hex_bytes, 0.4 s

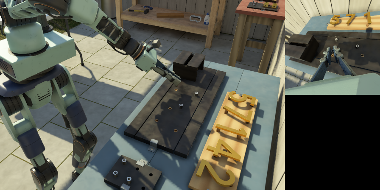R 133 565 866, 78 62 -4, -5 0 -100, 12. Base. Camera 633, 0 60 80, 100 0 0

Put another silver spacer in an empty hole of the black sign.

7EC7F2825800800800FFF800800800
